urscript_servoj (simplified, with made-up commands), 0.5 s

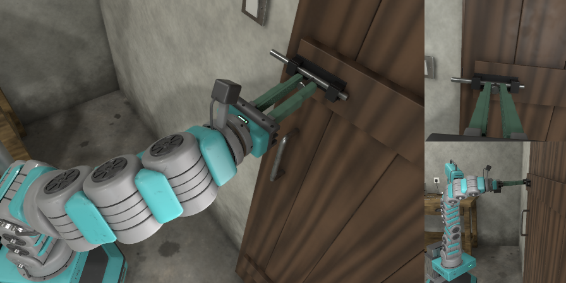R joints 8 8 8 8 65 24 121, 685 25 1083, 69 72 7, 72 -69 1, 15. Torso joints 102. Camera 570 -373 1401, -3 65 -76, 100 8 3
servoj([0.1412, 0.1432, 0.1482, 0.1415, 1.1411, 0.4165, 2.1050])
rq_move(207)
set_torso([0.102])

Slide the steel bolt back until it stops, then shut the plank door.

servoj([0.1493, 0.1873, 0.1558, 0.0857, 1.1544, 0.4368, 2.1884])
rq_move(255)
